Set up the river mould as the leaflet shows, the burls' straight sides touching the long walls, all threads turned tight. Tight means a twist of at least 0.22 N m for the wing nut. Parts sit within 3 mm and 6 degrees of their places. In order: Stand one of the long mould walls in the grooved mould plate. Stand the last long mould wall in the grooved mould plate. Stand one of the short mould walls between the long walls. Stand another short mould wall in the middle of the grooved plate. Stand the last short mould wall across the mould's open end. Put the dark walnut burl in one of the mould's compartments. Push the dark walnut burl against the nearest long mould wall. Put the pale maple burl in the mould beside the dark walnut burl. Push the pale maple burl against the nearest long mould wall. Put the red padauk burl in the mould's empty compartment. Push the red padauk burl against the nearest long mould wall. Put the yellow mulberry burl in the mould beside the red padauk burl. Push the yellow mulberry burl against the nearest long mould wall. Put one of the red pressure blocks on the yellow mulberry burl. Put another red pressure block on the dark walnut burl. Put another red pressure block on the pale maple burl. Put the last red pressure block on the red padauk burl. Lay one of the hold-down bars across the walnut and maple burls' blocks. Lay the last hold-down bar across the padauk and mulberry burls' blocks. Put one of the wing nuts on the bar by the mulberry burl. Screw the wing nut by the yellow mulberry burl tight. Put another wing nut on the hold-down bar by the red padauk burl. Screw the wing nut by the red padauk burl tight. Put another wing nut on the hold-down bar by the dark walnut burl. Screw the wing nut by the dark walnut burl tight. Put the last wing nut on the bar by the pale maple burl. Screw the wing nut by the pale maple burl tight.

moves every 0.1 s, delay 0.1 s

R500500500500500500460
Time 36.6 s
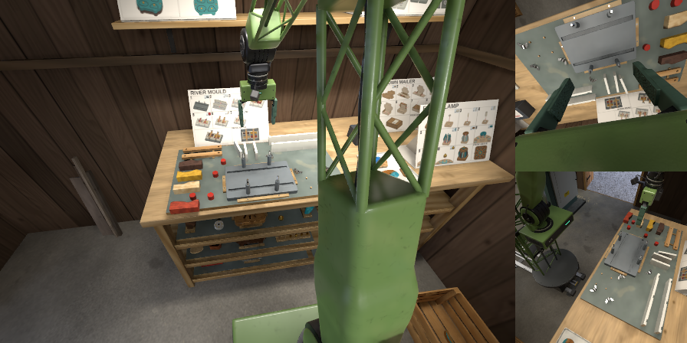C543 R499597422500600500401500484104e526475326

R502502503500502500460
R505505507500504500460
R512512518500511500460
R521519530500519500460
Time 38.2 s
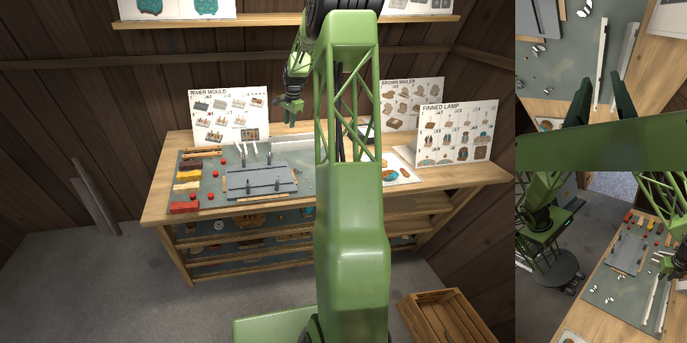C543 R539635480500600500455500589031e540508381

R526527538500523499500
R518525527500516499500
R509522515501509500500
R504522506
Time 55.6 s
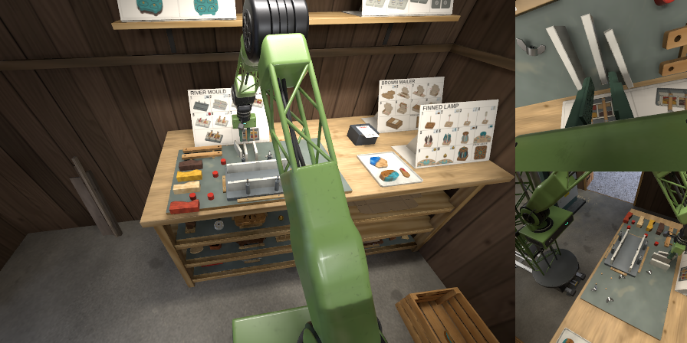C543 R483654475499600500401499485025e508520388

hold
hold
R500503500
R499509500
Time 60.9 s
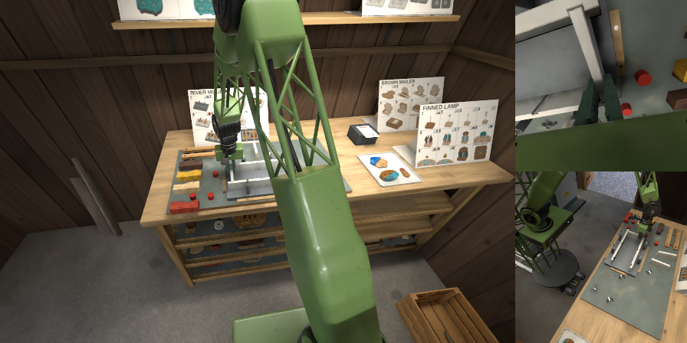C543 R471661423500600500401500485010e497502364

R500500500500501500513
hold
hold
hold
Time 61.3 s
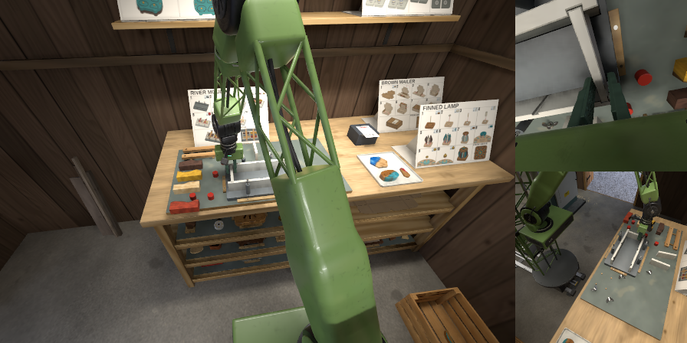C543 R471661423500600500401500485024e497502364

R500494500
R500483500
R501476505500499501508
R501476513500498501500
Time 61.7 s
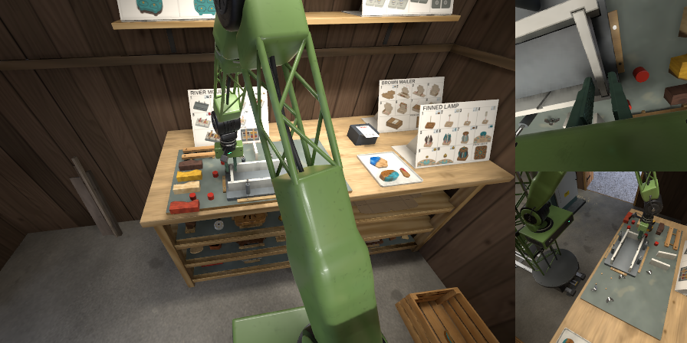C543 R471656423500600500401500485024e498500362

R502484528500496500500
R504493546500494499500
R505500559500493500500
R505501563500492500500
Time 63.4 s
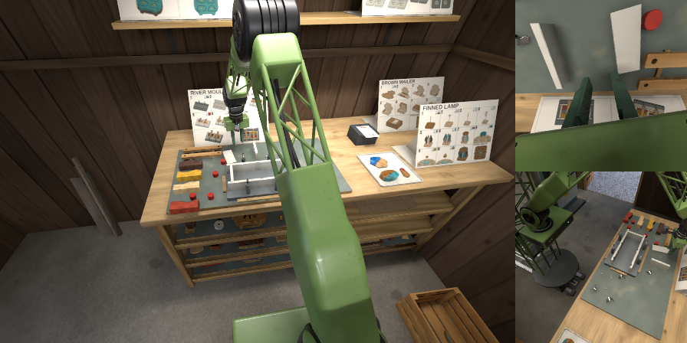C543 R474654472500600500407500463032e503519386

R531479496500509500500
R546494495500513500500
R547502496500514500500
R536505496500511500500
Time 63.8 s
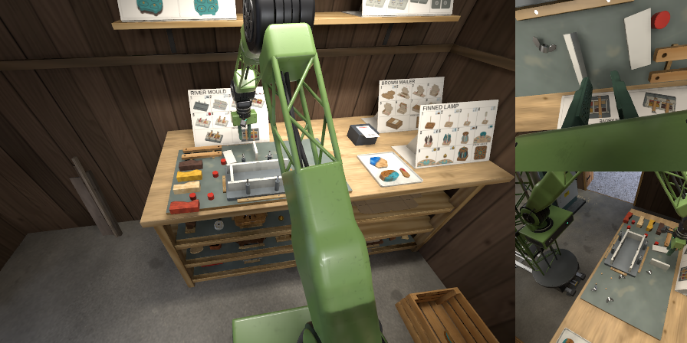C543 R487647471500600500403500475032e511513382

R519515498500506500500
R507521499
R501515500
R500505500
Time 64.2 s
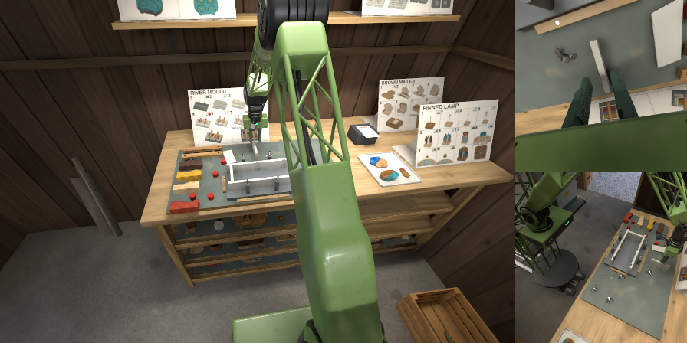C543 R496653470500600500401500485032e516514384

hold
hold
R500507500
R500513500
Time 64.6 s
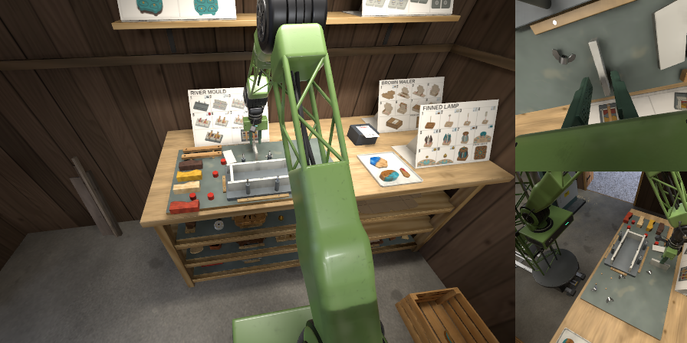C543 R496654470500600500401500485032e516514385

R499521501
R499523500
R500521500
R500513500
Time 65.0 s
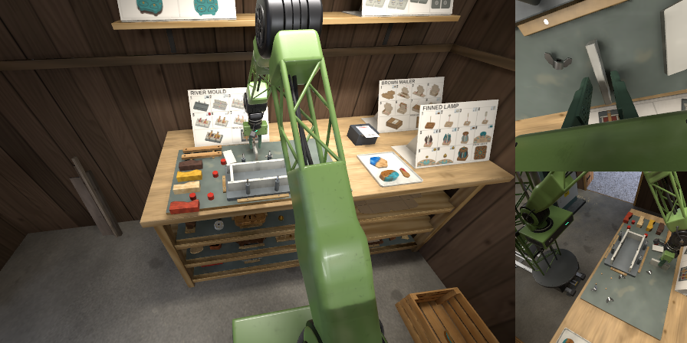C543 R496662470500600500401500485032e515518389

R500506500
R500503500500500500468
hold
R500500500
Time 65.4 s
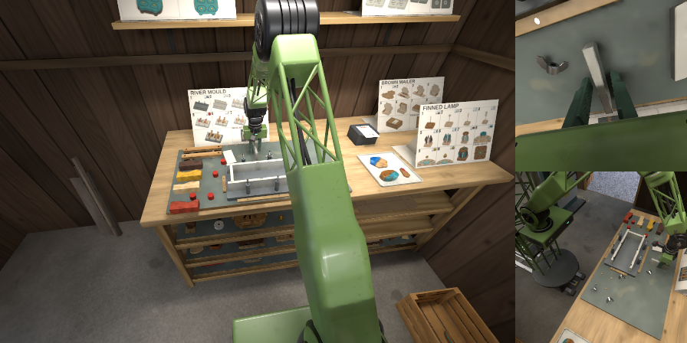C543 R496666470500600500401500485028e514520390

hold
hold
hold
R500499500
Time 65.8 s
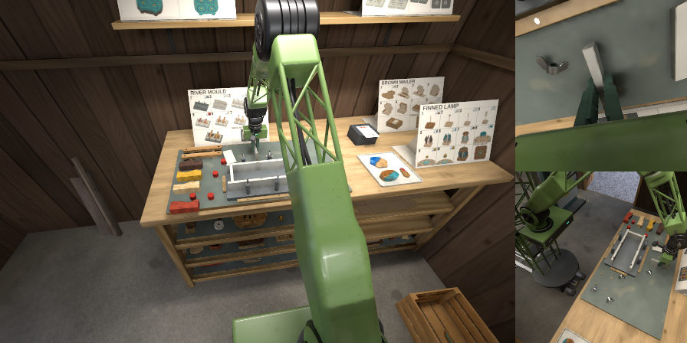C543 R496666470500600500401500485011e514520390

R500495500
R500488497
R501474486
R503461472
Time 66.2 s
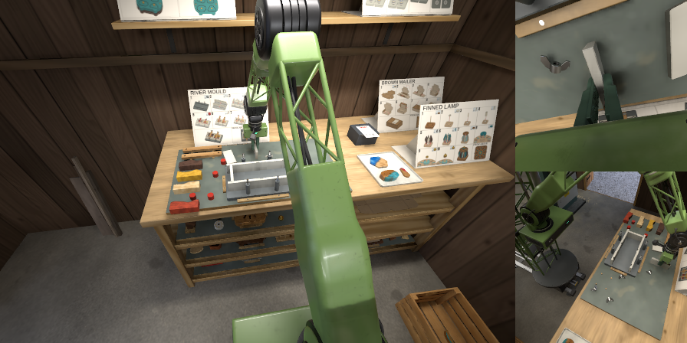C543 R496662468500600500401500485011e515519389

R505455456
R506458445
R506470440
R507483439
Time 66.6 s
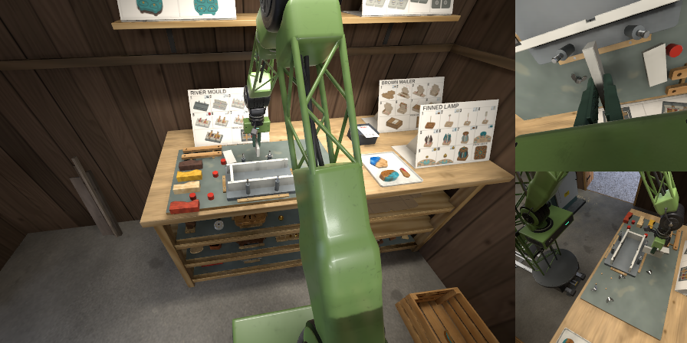C543 R498645449500600501401500485011e517502372

R506495440
R506498443
R504500457
R503501474
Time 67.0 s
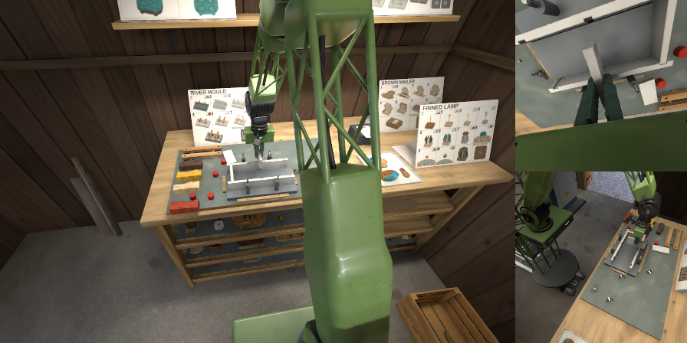C542 R501642425500600501401500485011e520490355

R501508488
R500513496
R500511500
hold
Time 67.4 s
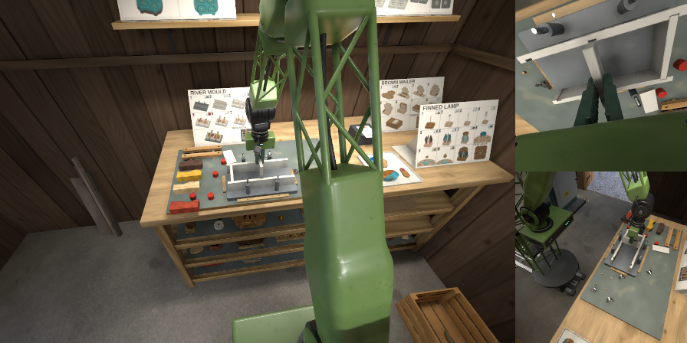C543 R501646420500600500401500485011e519489353

hold
hold
R500503500
R500507500
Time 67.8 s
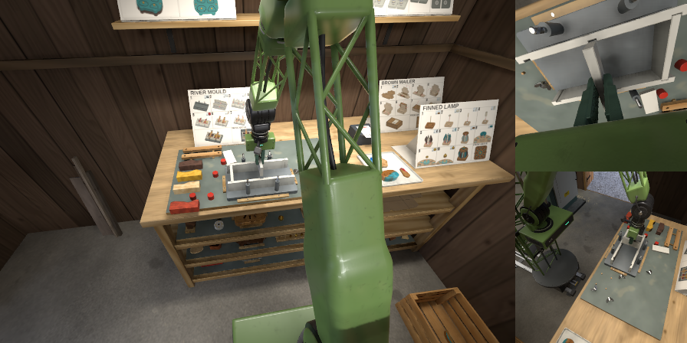C543 R501646420500600500401500485011e519489354

R500509500
R500509500
R500510500
R500512500
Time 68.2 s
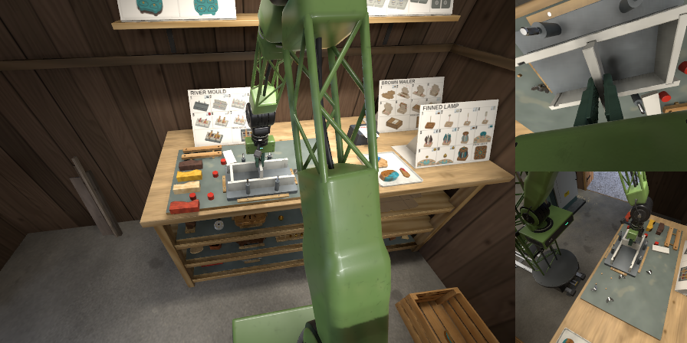C543 R501650420500600500401500485011e519491356

R500513500
R500512500
R500512500
R500512499
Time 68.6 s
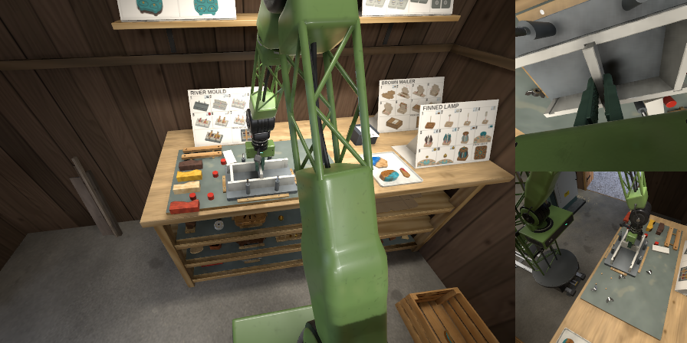C543 R501655420500600500401500485011e518494360

R500512500
R500511500
R500507500
R500503500
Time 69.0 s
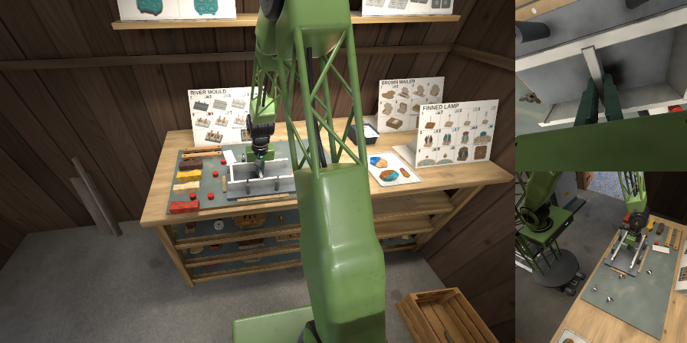C543 R501660420500600500401500485011e517496364

R500501500
hold
hold
R500500500500500500513
hold
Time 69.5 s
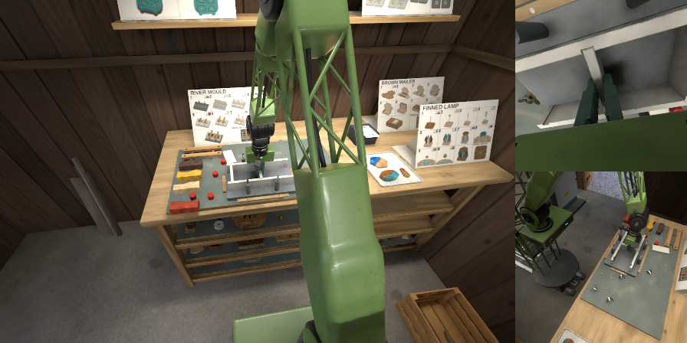C543 R501661420500600500401500485011e516497364

hold
hold
R500496500
R500489500
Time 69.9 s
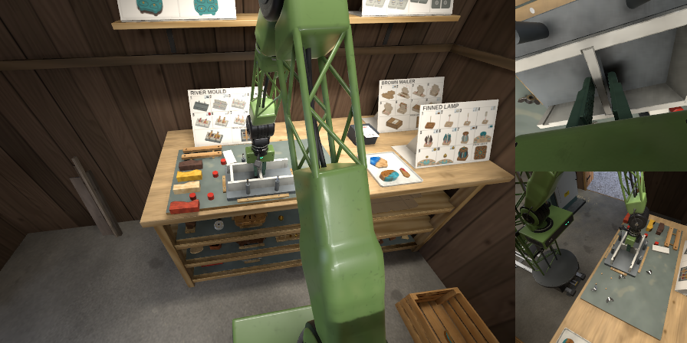C543 R501661420500600500401500485024e516497364

R497479503500500500539
R492470509500499500500
R483472519499497500500
R472483530500496500500
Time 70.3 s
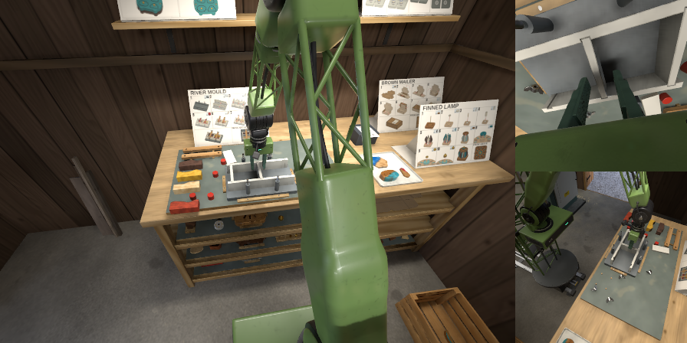C543 R499651423500600500401500484045e517493359

R464496538500495500500
R461500541500494500500
R461501543500494501500
R461501542500494501500
